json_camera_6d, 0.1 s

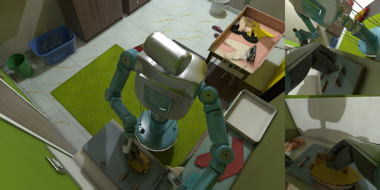R -40 364 1058, 48 73 48, -65 67 -37, 22, tips 14 27 124, 23 64 125, 6 63 125. L 146 499 1075, -37 37 85, 37 90 -23, 19, tips 15 -30 124, 24 -64 125, 6 -64 125. Base. Camera 1274, 1 -49 -87
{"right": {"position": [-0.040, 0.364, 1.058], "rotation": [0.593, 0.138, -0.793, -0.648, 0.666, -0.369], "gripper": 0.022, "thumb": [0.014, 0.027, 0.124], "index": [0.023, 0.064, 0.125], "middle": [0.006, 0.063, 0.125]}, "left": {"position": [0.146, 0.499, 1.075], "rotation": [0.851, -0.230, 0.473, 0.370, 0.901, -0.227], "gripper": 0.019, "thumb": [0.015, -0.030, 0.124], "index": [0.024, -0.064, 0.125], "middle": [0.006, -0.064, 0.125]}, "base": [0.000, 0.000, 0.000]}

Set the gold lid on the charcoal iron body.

{"right": {"position": [-0.039, 0.365, 1.060], "rotation": [0.602, 0.142, -0.786, -0.645, 0.666, -0.374], "gripper": 0.007, "thumb": [0.017, 0.046, 0.118], "index": [0.022, 0.054, 0.122], "middle": [0.005, 0.054, 0.121]}, "left": {"position": [0.146, 0.499, 1.075], "rotation": [0.851, -0.230, 0.473, 0.370, 0.901, -0.227], "gripper": 0.019, "thumb": [0.015, -0.030, 0.124], "index": [0.024, -0.064, 0.125], "middle": [0.006, -0.064, 0.125]}, "base": [0.000, 0.000, 0.000]}
